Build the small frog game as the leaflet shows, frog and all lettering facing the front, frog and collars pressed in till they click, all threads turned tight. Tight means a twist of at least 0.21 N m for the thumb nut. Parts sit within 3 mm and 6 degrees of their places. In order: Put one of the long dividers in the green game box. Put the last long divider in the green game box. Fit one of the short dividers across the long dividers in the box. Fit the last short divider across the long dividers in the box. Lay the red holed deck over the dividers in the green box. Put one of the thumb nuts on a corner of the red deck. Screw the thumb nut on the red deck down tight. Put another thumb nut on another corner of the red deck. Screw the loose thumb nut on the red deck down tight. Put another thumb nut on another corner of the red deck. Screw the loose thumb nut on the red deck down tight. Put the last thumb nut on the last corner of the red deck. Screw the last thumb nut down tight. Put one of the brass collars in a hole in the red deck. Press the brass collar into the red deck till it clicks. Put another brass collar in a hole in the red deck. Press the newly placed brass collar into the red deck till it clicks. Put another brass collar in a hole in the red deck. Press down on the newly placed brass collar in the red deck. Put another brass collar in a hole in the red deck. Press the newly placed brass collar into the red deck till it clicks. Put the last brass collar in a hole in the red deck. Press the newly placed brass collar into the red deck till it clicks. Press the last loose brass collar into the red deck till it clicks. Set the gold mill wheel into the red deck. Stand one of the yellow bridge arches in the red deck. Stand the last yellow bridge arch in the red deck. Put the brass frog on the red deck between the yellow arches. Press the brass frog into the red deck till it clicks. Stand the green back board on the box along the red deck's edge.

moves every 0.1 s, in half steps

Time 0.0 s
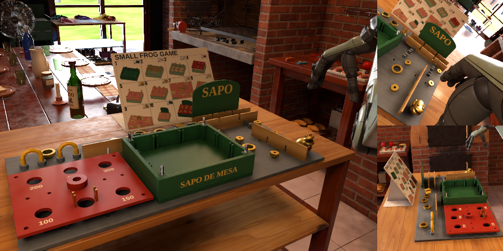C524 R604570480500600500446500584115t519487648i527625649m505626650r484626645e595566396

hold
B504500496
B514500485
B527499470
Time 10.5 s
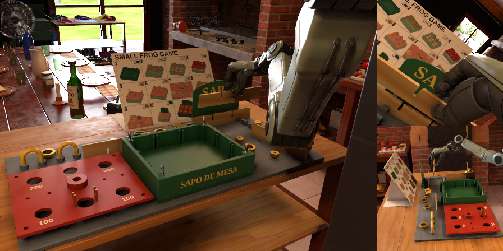C524 R542593542482593531453464581001t520546648i530566650m509566649r487552567e558574420

R500472500e500462498
hold
hold
hold
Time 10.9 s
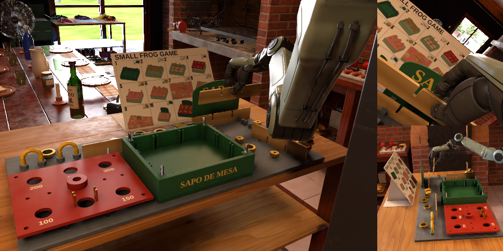C524 R542591542482593531453464581001t520546648i530566650m509566649r487552567e558569420

hold
hold
R497478496
R490460487
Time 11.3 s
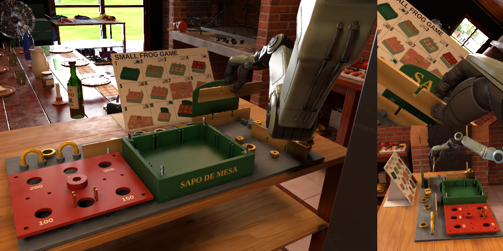C524 R541589542482593531453464581001t520546648i530566650m509566649r487552567e558569420

R473464462498500500500
R458480436494500497500
R447494423494500497500
R444502420494500497500
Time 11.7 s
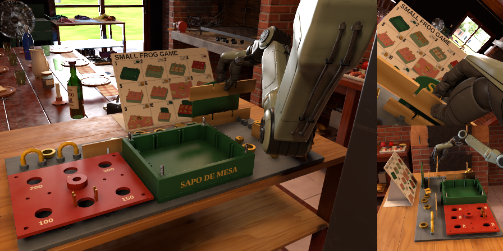C524 R533583530483594529453467581001t520546648i530566650m509566649r487552567e554575413

R444506420492500497500
R444508420492500497500
R444508418492498497500
R444506418492498497500
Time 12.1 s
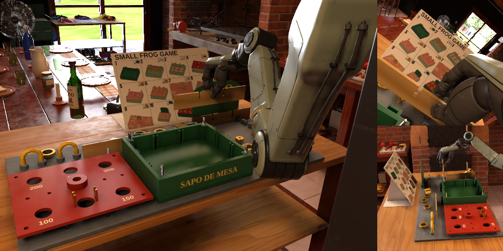C524 R521585512486596525452471583001t520546648i530566650m509566649r487552567e548582400

R444506418492500497500
R442506418492500497500
R442506420492498497500
R444506420492498497500
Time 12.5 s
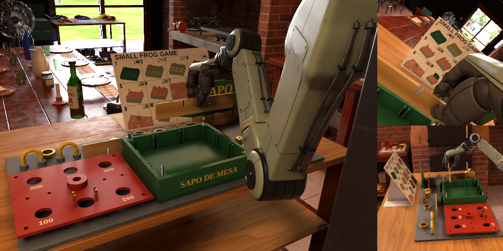C524 R507586491488597520451477584001t520546648i530566650m509566649r487552567e544586389

R446506420492500497500
R447510423494500497500
R461524443496498498500
R474540464496498499500
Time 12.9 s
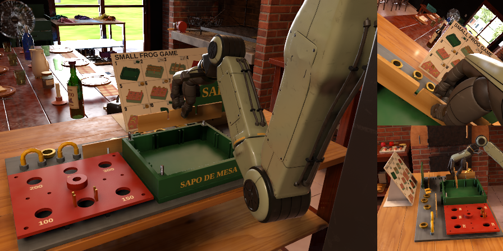C524 R497590477491598517450481585001t520546648i530566650m509566649r487552567e542589378

R488540486496500499500
R498532498498500500500
R500518500
hold
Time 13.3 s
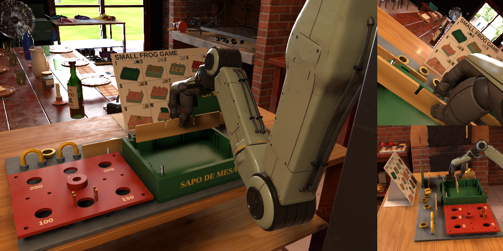C524 R496596476491598516450482585001t520546648i530566650m509566649r487552567e543590373

hold
hold
R502510502502498502500
R502522502504496502500
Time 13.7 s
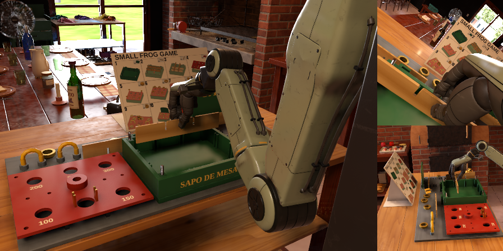C524 R496597476490598517450480584001t520546648i530566650m509566649r487552567e544590373

R502524500504498502500
R502518498
R500510500
R500508500
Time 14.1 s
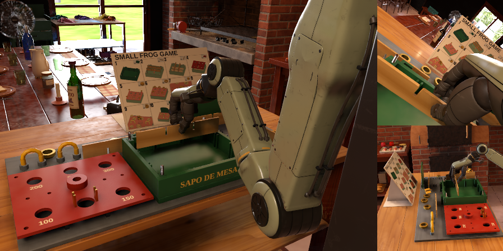C524 R496601476489598518449479584001t520546648i530566650m509566649r487552567e545591370

hold
hold
Rt501518493i499492497m498491495
hold
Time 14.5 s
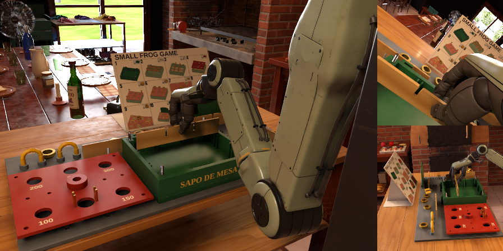C524 R497601476489598518449479584001t520546648i530566650m508566649r487552567e545591369

hold
Ri499492497m500492496
R498498502498498500500
R498496502496496499500
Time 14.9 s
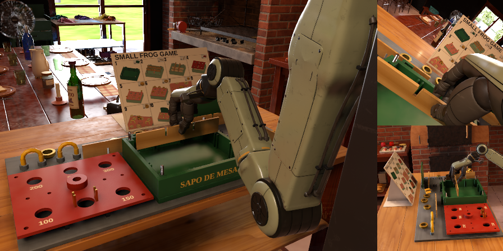C524 R496601476489598517448480583001t520546648i531566650m508566649r487552567e545591370

R500496502496498498500
hold
hold
R500502500
